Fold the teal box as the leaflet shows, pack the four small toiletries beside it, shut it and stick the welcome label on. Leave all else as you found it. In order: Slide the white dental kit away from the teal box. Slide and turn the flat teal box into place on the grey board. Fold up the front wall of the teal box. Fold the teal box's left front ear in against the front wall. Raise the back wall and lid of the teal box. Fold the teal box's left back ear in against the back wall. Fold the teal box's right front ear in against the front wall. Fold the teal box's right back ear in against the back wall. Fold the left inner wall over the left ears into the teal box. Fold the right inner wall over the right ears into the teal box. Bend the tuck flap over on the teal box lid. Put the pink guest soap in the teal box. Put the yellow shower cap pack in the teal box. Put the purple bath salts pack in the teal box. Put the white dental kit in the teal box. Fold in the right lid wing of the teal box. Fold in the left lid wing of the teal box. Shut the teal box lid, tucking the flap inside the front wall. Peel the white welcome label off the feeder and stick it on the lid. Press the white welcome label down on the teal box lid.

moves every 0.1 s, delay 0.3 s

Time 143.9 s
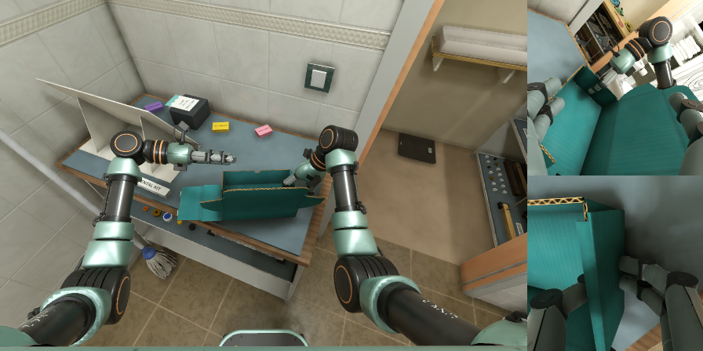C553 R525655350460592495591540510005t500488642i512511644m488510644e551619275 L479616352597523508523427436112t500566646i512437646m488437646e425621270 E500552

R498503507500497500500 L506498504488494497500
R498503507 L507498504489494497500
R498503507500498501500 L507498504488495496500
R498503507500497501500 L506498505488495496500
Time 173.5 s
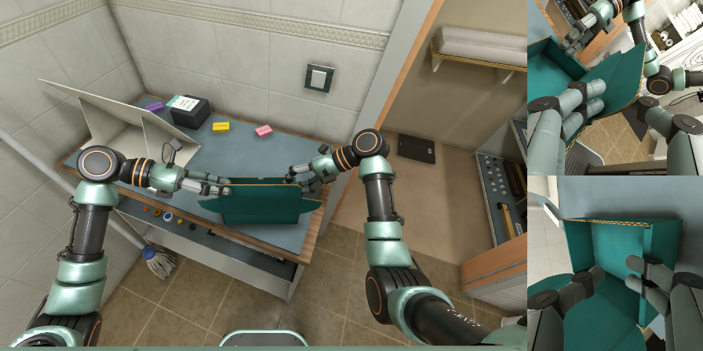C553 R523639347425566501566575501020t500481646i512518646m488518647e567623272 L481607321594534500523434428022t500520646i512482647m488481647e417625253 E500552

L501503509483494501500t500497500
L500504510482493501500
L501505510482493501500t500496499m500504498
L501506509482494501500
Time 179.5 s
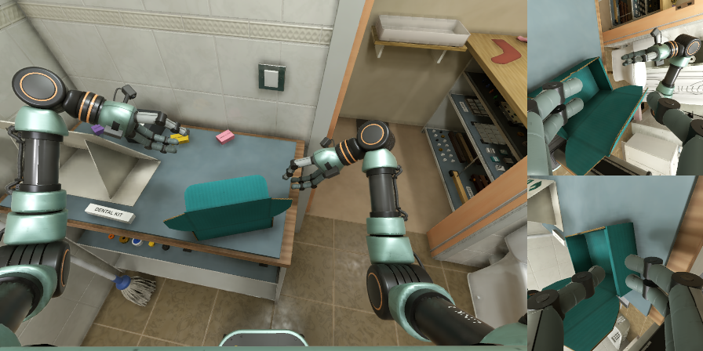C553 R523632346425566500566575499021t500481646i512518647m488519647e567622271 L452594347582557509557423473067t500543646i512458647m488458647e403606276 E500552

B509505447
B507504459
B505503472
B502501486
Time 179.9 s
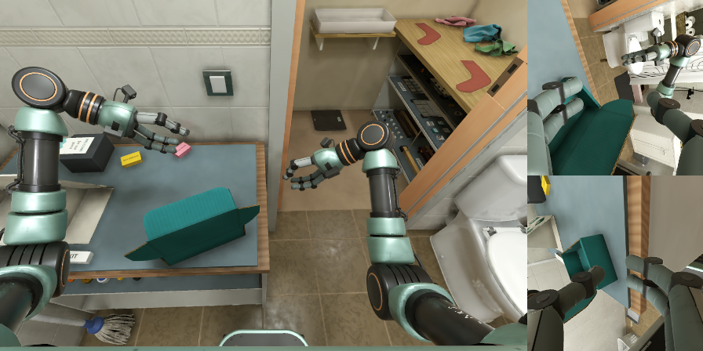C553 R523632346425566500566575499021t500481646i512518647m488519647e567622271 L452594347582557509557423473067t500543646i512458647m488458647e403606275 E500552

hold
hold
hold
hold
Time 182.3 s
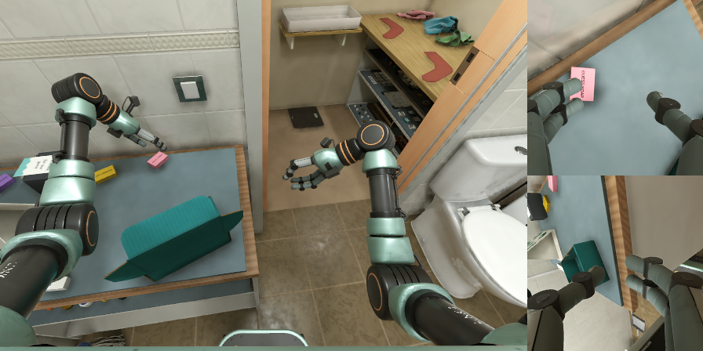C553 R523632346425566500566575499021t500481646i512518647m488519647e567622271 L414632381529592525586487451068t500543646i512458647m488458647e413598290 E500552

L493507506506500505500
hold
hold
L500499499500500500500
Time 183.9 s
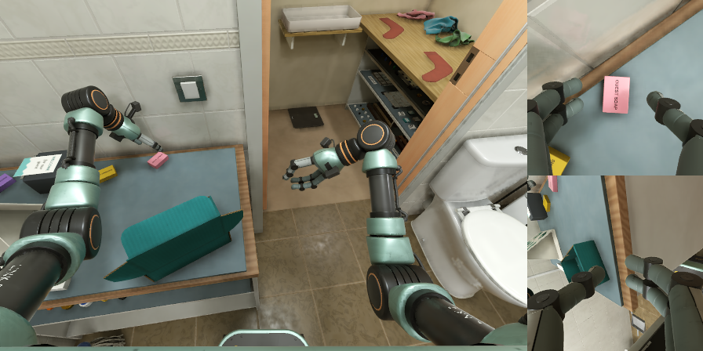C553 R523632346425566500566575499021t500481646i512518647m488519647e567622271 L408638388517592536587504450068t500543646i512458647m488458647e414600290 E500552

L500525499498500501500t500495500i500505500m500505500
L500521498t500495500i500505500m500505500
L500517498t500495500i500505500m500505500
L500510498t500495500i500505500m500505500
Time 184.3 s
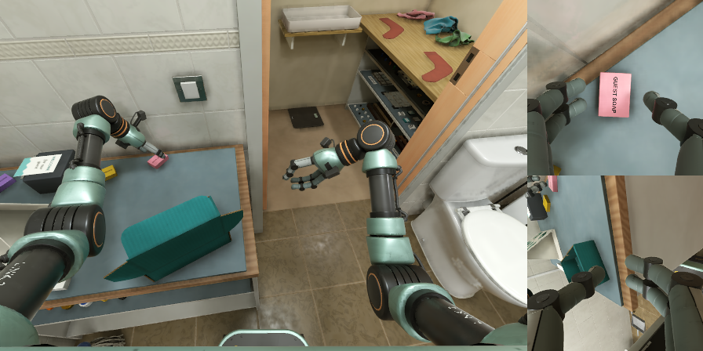C553 R523632346425566500566575499021t500481646i512518647m488519647e567622271 L408647387518593533586501449060t500539646i512462647m488462647e416599291 E500552

L501503498500500500500t500494500i500506500m500505500
L501499498t500494500i500506500m500505500
Lt500494500i500506500m500505500
Lt500494500i500506500m500505500
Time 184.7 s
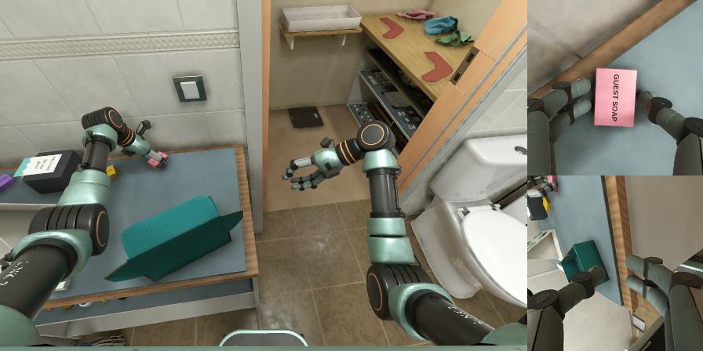C553 R523632346425566500566575500021t500481646i512518647m488519647e567622271 L408656387517593531586501450049t500533646i512467647m488467647e417599291 E500552

Lt500499500i500501500m500505500
Lm500505500
Lt500495498i500504498m500502499
Lt500491498i500507498m500504499
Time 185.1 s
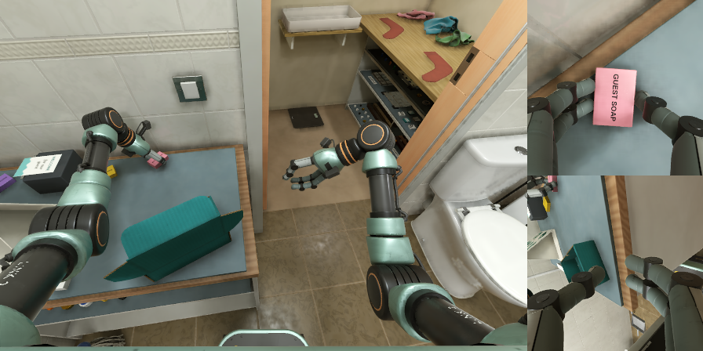C553 R523632346425566500566575499021t500481646i512518647m488519647e567622271 L408656387517593531586501449040t500528646i512472647m488470647e417599291 E500552

L501499499499500500500t500488497i500509498m500507498
L501499499498500500500
Lt500490497
Li500510498
hold
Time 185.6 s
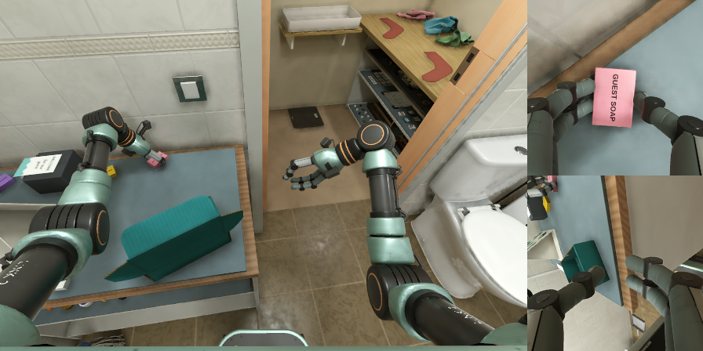C553 R523632346425566500566575499021t500481646i512518647m488519647e567622271 L408656387517594531586501449038t500526646i512472647m488471647e417599292 E500552

hold
L501489499
L501477499
L500465499
L499460495500499500500
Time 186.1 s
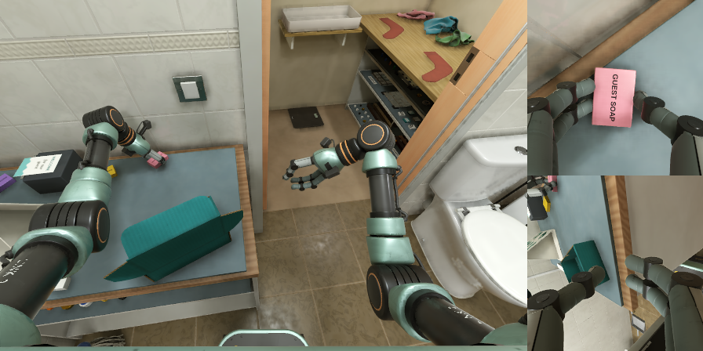C553 R523632346425566500566575499021t500481646i512518647m488519647e567622271 L408656387517594530586501449038t500526646i512472647m488471647e418598292 E500552

L496463484498496500500
L493471472496493500500
L492483463495491500500
L492492457495490500500
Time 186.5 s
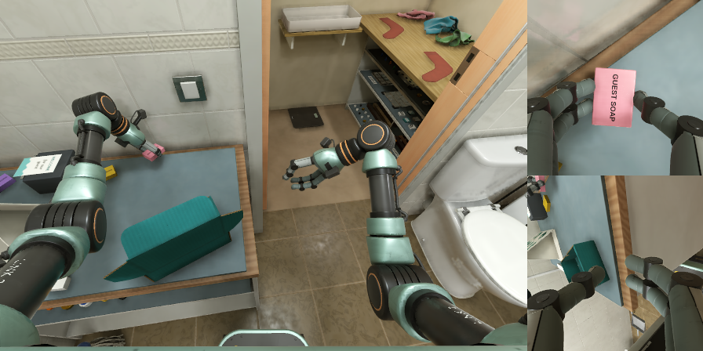C553 R523632346425566500566575499021t500481646i512518647m488519647e567622271 L408644387516594530587501450038t500526646i512472647m488471647e416598292 E500552

L496501456495489500500
L500506455495488501500
L504510457495487501500
L506512458495487501500
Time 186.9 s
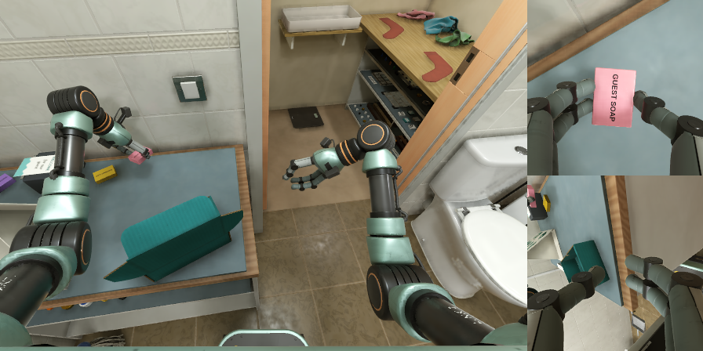C553 R523632346425566500566575499021t500481646i512518647m488519647e567622271 L404636372513596526592498461037t500526646i512472647m488471647e409604282 E500552

L507513458495488502500
L506513458495488502500
L507514457495487501500
L506512460495488501500
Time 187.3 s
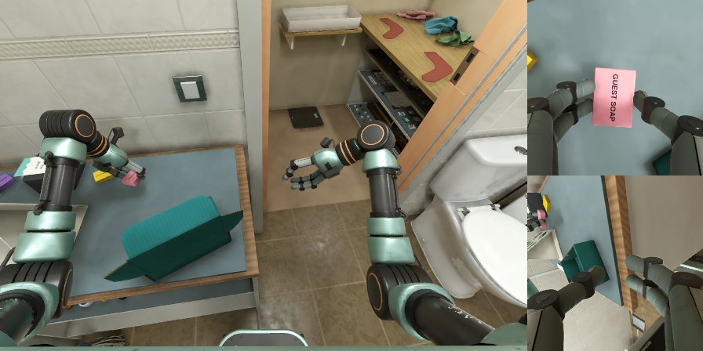C553 R523632346425566500566575499021t500481646i512518647m488519647e567622271 L405639356507597521597498477037t500526646i512472647m488471647e403612267 E500552

L504507475497493501500
L502502491
L501499499
hold
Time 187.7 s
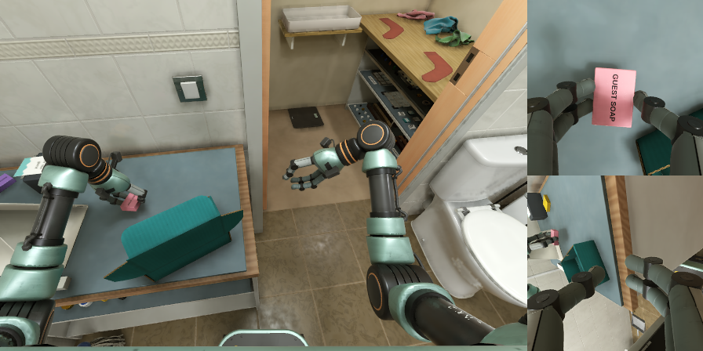C553 R523632346425566500566575499021t500481646i512518647m488519647e567622271 L407645338501599515600499496037t500526646i512472647m488471647e399616253 E500552

hold
hold
L500499499
L499499499
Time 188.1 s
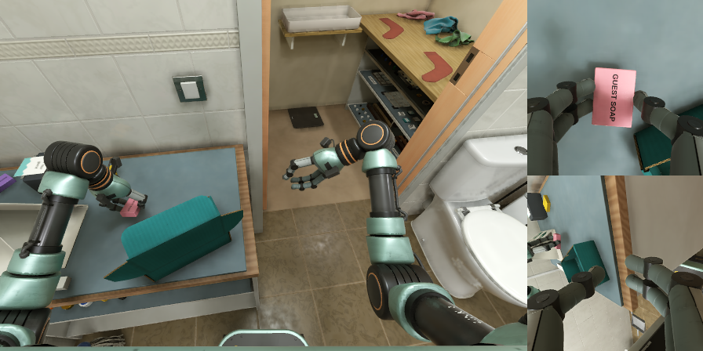C553 R523632346425566500566575499021t500481646i512518647m488519647e567622271 L408647334500599514600500500037t500526646i512472647m488471647e399616251 E500552

hold
hold
hold
R501498499 L501498499
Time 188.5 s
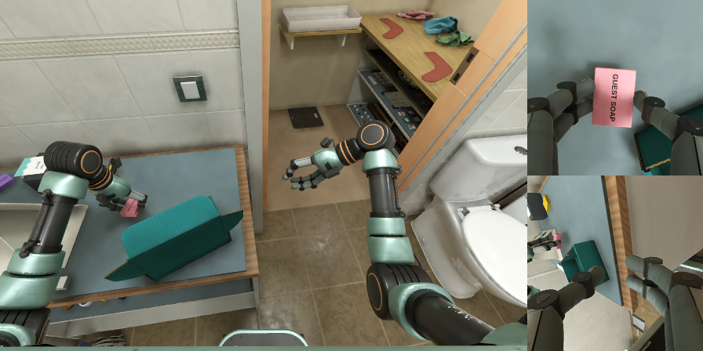C553 R523632346425566500566575500021t500481646i512518647m488519647e567622271 L408647334500599514600500500037t500526646i512472647m488471647e399616251 E500552

R501493499e500494501 L501494499e502495501
R501487499e500487501 L501487499e502489501
R500482499e500481501 L500481499e501482501
R500478498e500479501 L500477498e501480501
R501472499e500477503 L500472498e500477503
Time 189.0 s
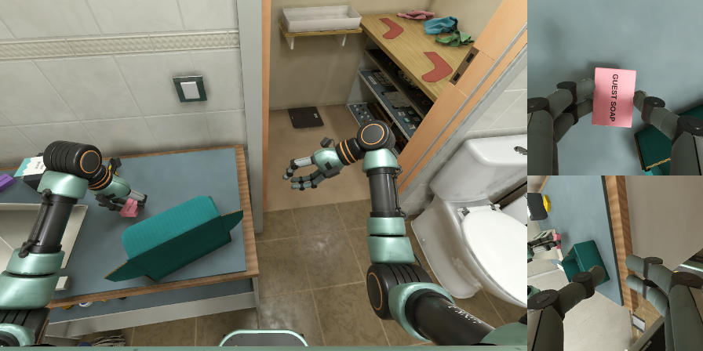C553 R523632346425566500566575499021t500481646i512518647m488519647e567621271 L408647334500599514600500500037t500526646i512472647m488471647e399615251 E500552

R501474499e500478503 L501474499e500479503
R501477499e500479502 L501476499e501480502
R500480499e500480501 L501480499e502481501
R500480499e500480501 L501480499e502481501
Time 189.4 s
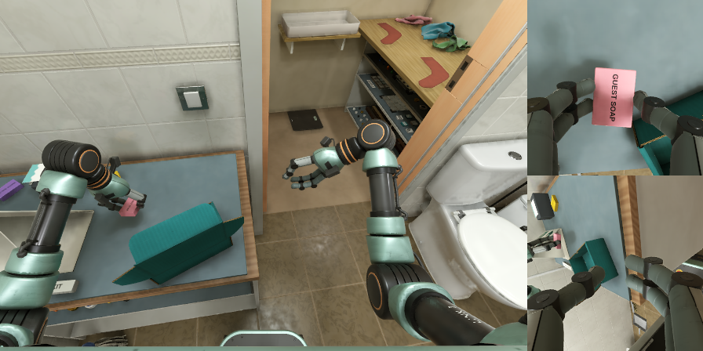C553 R523631346425566500566575499021t500481646i512518647m488519647e567620272 L408646334500599514600500500037t500526646i512472647m488471647e398614252 E500552

R501478499e500479501 L501478499e502480501
R501479499e500479501 L501479498e502480501
R501480499e500480501 L500480498e502481501
R500480498e500480501 L500479499e501481502
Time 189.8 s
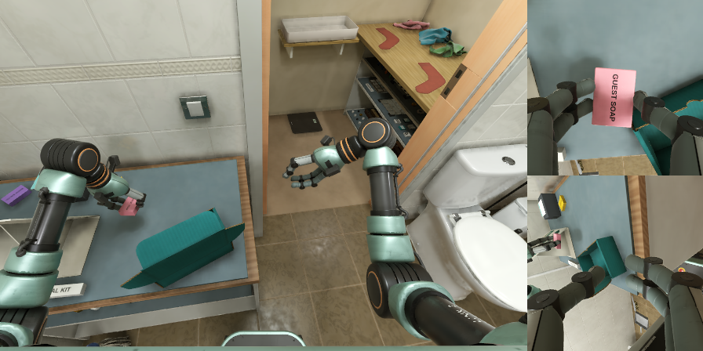C553 R523630346425566500566575499021t500481646i512518647m488519647e567621272 L408645334500599514600500500037t500526646i512472647m488471647e398615252 E500552

R500479498e500479501 L500478499e501480502
R501480499e500479501 L501479499e502481501
R501479499e500479501 L501479499e502480501
R501479499e500479501 L501478499e502480501
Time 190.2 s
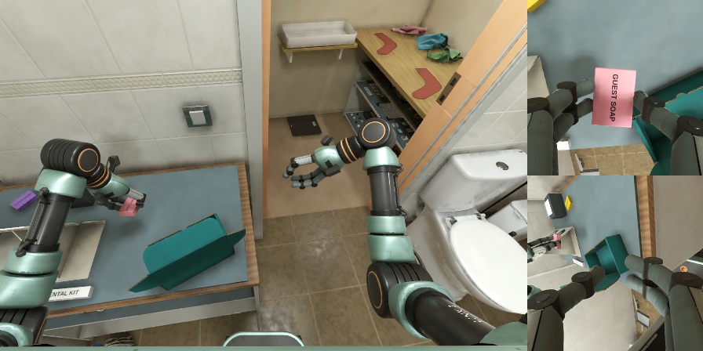C553 R523630346425566500566575499021t500481646i512518647m488519647e567621272 L408645334500599514600500500037t500526646i512472647m488471647e398615252 E500552

R501478499e500478501 L501478498e502479501
R501479499e500478501 L500479498e502480501
R501483498e500480499 L500484499e503482500
R501490498e500485499 L500489499e504487500
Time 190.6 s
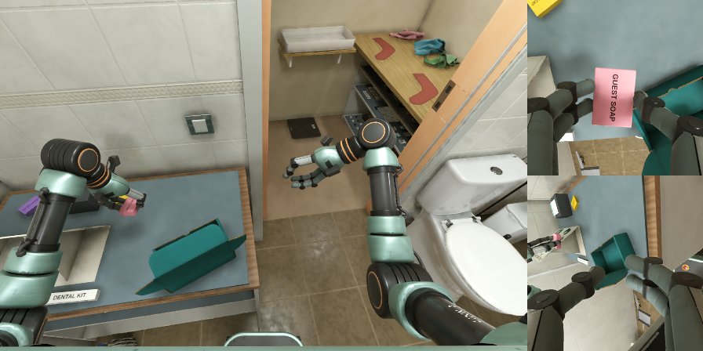C553 R523630346425566500566575499021t500481646i512518647m488519647e567621272 L408645334500599514600500500037t500526646i512472647m488471647e398615252 E500552

hold
R500499499 L501498499
hold
hold
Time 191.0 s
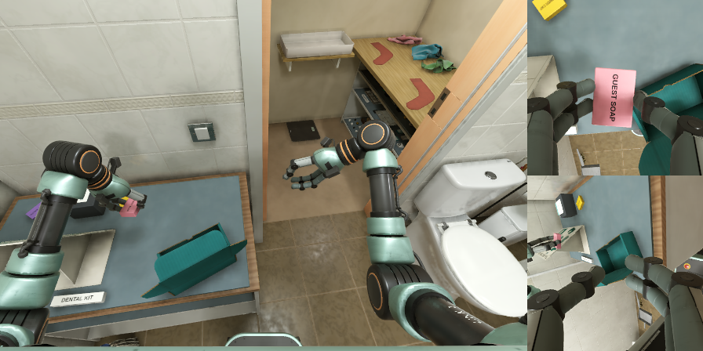C553 R523632346425566500566575500021t500481646i512518647m488519647e567622271 L408647334500599514600500500037t500526646i512472647m488471647e399616251 E500552

R501498499
L503501496500498500500
L514513489497493501500
L524525483493488501500
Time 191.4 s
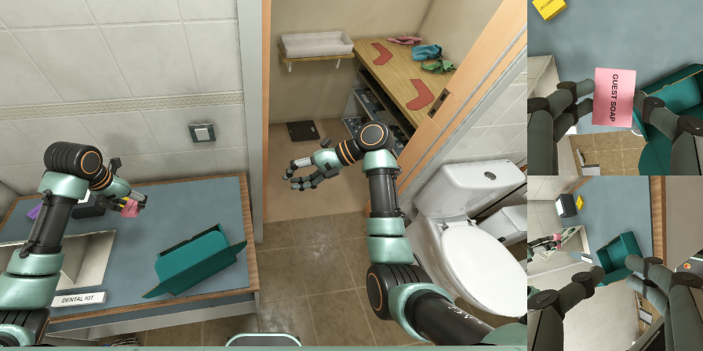C553 R523632346425566500566575499021t500481646i512518647m488519647e567622271 L408647334500599514600500500037t500526646i512472647m488471647e399616251 E500552

L530530480492486501500
L531532479492486501500
L530532478492486501500
L528531479492486501500
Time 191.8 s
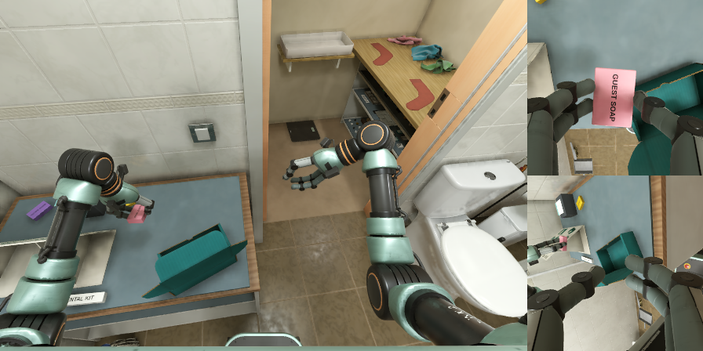C553 R523632346425566500566575500021t500481646i512518647m488519647e567622271 L413653330498600509600501509037t500526646i512472647m488471647e407621250 E500552

L529532479492485500500
L528532479493486500500
L528532479493486501500
L526528481493487501500
